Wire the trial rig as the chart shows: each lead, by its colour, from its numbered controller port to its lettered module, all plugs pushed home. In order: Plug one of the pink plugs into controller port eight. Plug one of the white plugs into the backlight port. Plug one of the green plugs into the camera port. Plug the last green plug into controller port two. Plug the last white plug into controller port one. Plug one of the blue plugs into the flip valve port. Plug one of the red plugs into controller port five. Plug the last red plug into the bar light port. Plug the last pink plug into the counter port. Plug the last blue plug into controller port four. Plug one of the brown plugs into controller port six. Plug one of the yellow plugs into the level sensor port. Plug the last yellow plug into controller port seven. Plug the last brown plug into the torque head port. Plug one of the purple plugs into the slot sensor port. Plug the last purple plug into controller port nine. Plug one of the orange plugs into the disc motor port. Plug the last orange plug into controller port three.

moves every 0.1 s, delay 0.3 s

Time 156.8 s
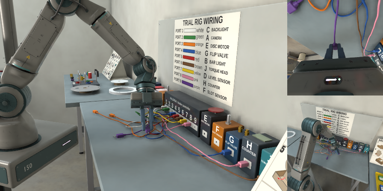C513 R506577450508587451599501516015e436468467

R530500490500465500500
R530500491500465500500
R529500491501466499500
R529500491501466499500
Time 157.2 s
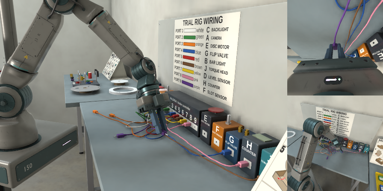C513 R519578445530587460579500561015e436468461

R529501491501465500500
R529502492500465500500e509517437
R528502492501466500500
R527504493501468499500
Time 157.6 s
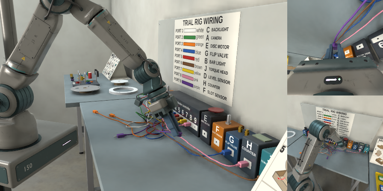C513 R531578442546587480539500592015e438469450

R527507495501472499500
R525511498501479499500
R522513500501486500500
R517512502500493500500
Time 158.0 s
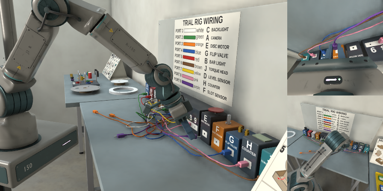C513 R543579439549587504491500600015e442479423

R512509503500497500500
R507504503
R504501501
hold
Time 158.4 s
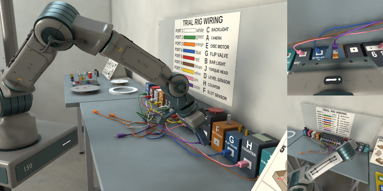C513 R552584438547587515469500595015e448492411

R501500500
hold
R500500500
hold
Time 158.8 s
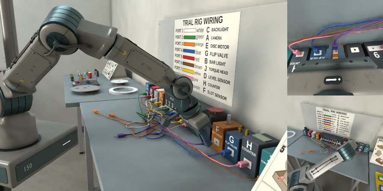C513 R554585439547587516469500595015e450494411

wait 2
R500498501
R500497502500500499500
R501498502
R502500501
R503501501
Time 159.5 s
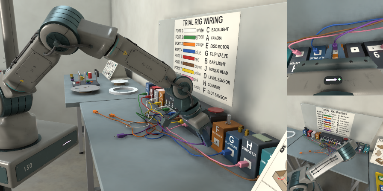C513 R554585440547587516469500595015e450494411

R504501501
R505501501
R506501501
R509500503
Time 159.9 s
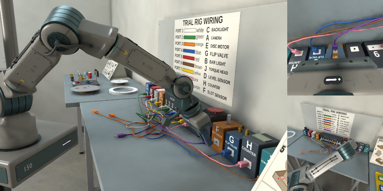C513 R555585440548586516469500595015e451494412

R513500505
R514500505
R512500504
R511500504
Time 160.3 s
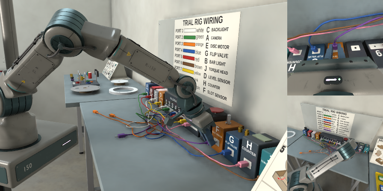C513 R558585441547587516469500595015e453495412

hold
R509500504
hold
R508500504
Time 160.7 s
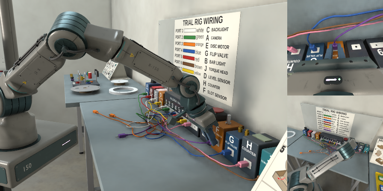C513 R559585441546587515469500595015e455497413

R505500503
R501500501501500498515
R500500501501499498512
R500500500500500499500
hold
R499498499500500500500
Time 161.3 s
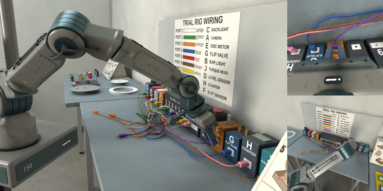C513 R559585442547587516469500595028e454497413

R497495498
R494491497
R489485497500502500500
R485482498500504500500
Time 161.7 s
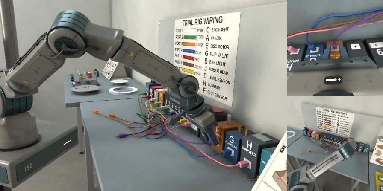C513 R559585442547587516468500595027e454496413

R482483500500510500500
R480489503500516500503
R478495507500523501500e488467542
R476499508500529501500e490468554
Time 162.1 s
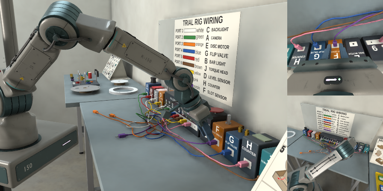C513 R554579440548586514473500596027e449491413

R475501508500532500500e492472561
R474500508500534500500e492478560
R473500508500534500500e492485553
R472500508500534501500
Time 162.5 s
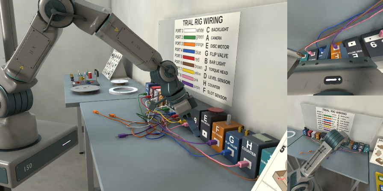C513 R545577443550587496508500600030e444478430

R472501509500534501500
R472501510499535501500
R471501510499535501500
R470501511500534501500
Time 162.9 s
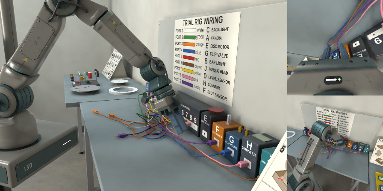C513 R533577446542587474554499584030e440470452

R470502511500534501500
R470502511500534501500
R471502512500534501500
R470501512500534501500
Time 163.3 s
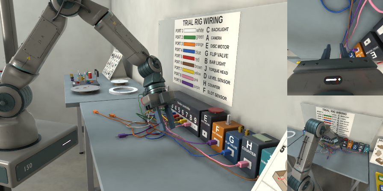C513 R521577451525587457587499549030e439470463

R470501514500533501500
R470501514500533501500
R470501514500534501500
R471500514500534501500e503503502
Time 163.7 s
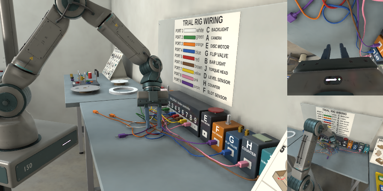C513 R509577456501587450600500501030e440471469

R471500515500534500500e502501500
R471501515500533500500
R471501515500532501500
R473501515500531501500
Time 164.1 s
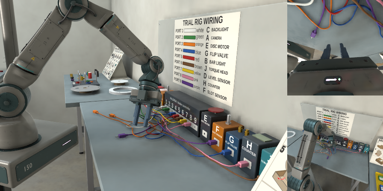C513 R496577462477587456589500454030e441473472

R478503513500527501500
R483506510500521500500
R489509506500513500500
R494509504501507500500
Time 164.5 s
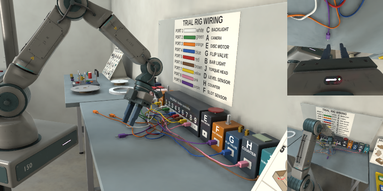C513 R485578468460587470559500419030e441472472

R498508502e503504506
R500506500e501504508
R500503500
hold
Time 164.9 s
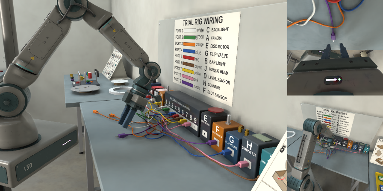C513 R481582471455587478544500410030e441472472

hold
hold
hold
R500510502500503500500e505505508
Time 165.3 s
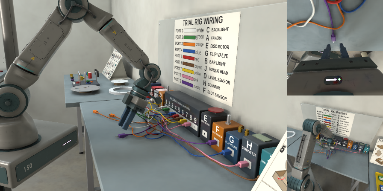C513 R481583471455587478544500410030e441473474

R500519504499505500500e510510514
R500521504e510512517
R500517501500501500500e507510515
R500512500e504508512
R500508500e502505509
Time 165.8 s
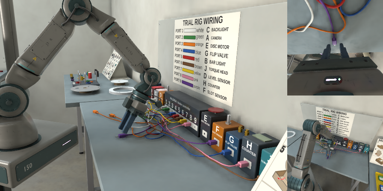C513 R481588472454586479540499408030e443475477

hold
R500502500500500500470
hold
hold
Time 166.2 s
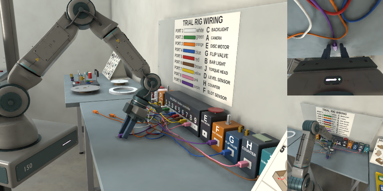C513 R481592472454587480540500408030e445478482

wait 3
R499494499
R499485499
R499473499500498500500
R500467499500496500500
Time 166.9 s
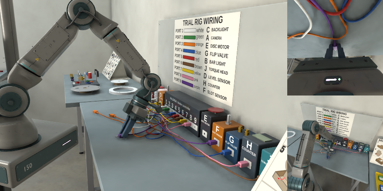C513 R481592472454586480540500408015e445479482

R504471498500491500500
R508478496500484500500
R514489496500477500500
R517496496500472500500
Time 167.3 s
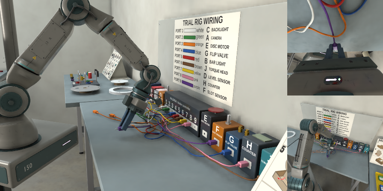C513 R481582472455587478543500410015e440474480

R519501496500469500500
R521501496500467500500
R521500496500467500500
R521500497500467499500
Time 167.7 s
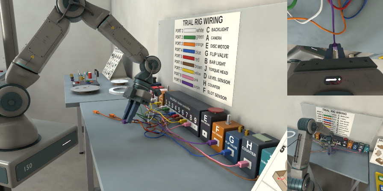C513 R486577470463587466568500426015e437472481

R522500498500467499500
R522501498500467499500
R522501499500468500500
R522501499500468500500
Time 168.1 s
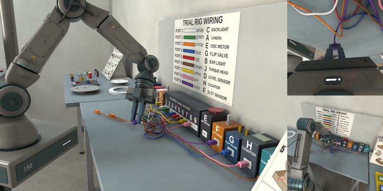C513 R495577469483587453594500466015e436472482

R523500500500467499500
R523500500500467499500
R522500500500467500500
R522500501501468500500
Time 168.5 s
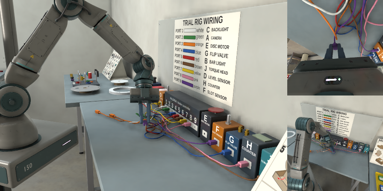C513 R504577468506586450599501513015e434470481

R522500502501468499500
R522500502500467499500
R522500502500467500500
R522500503500468500500
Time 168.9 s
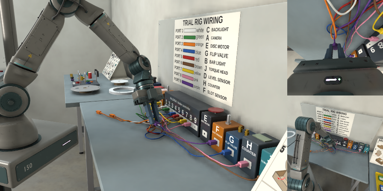C513 R514577469528587459582501557015e432468477

R522500503501468499500
R521500504501467499500
R521501503500467500500
R521502503500467500500
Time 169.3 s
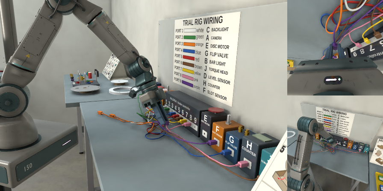C513 R523578470544587476547501588015e433467470

R521505504500470500500
R520508504500474500500
R519511505501480500500
R518513504501486500500
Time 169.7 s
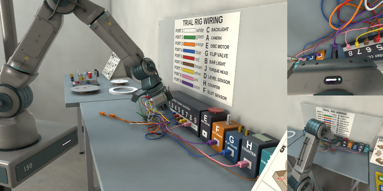C513 R532578471550587499501501600015e438469456

R515512504500493500500
R512509504500497500500
R507504503
R504501500
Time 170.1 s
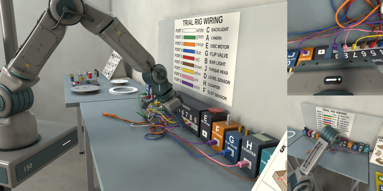C513 R540583473548587514471500596015e447477440

R502500500
hold
hold
hold
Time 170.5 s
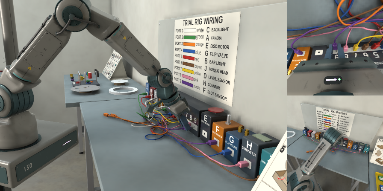C513 R543585474547587516469500595015e450480439

hold
R500500501500500499500
R500499502
hold
R501499501
R503500501
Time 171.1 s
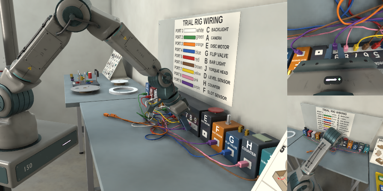C513 R544585474547587516469500595015e450480439

R504501502
R505502502
R505502501
R509500503
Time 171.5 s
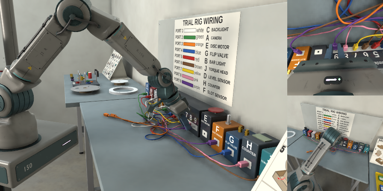C513 R544585475548586515469500595015e451480440

R514500504
R515500505e509510497
R513500504e508508497
R511500503e505505499
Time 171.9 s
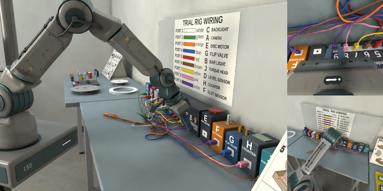C513 R546585476548586515469500595015e452482440

Re503503501
hold
hold
R505500502
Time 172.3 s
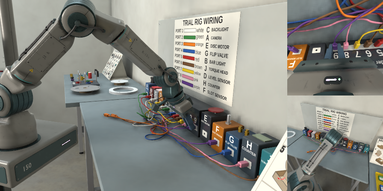C513 R548585476546588515469500595015e454484439

R501500500501500498514
R500500500501500498512
hold
hold
R499499500
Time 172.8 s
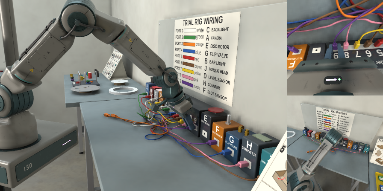C513 R548585476547587515469500595027e454483439

R497495499
R494490498
R488485498500498500500
R483483500500495500500
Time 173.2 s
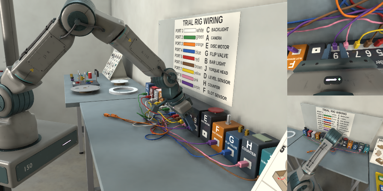C513 R548585476548586516469500595027e454483439

R478484506500490500500
R474488512499484501503
R469495520499476501500
R465499526500470500500
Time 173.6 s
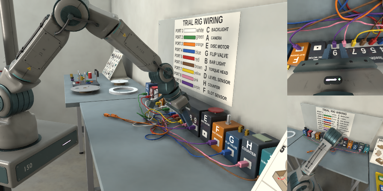C513 R543580476548586517466500594027e449479437

R462501529501467500500
R461501530501465500500
R460501530500465500500
R460501529500465501500
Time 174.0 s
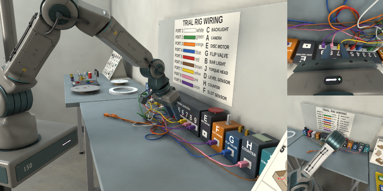C513 R531577484540587530438501579030e444479427

R459501529500465501500
R459502528501465501500e517531482
R459501527500465500500e519530489
R459501527500465500500e520528497
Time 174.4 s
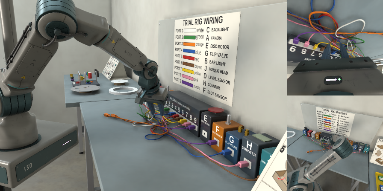C513 R514577496520587545408501540030e446487414

R459501527500465501500
R459501526500466501500
R460501525500466500500
R460501525500465500500
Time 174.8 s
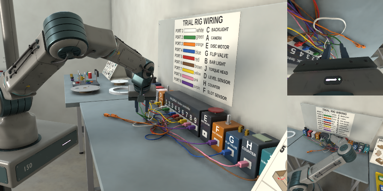C513 R497577507496587549401501490030e453499409

R461501524500465501500
R461501524500466501500
R462501523500467500500
R464501521500468500500e519514536
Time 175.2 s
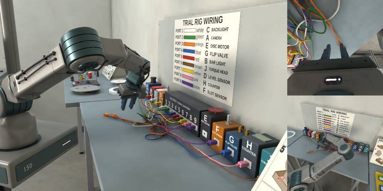C513 R480578518472587541418501443030e462507416

R470503517500473500500e516514533
R477507514500479500500
R485509509500487500500
R492510504500493501500
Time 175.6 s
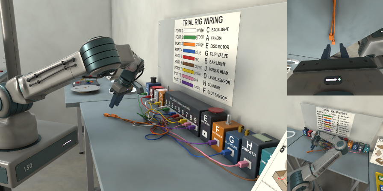C513 R465578528456587523454500411030e471513430

R497508501
R499506500
R500503500
hold
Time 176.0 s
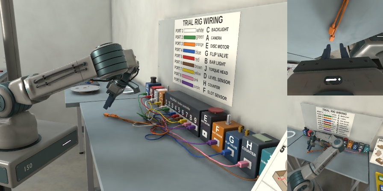C513 R457582532452587512475500403030e475517439

hold
hold
hold
R500501501500503499497
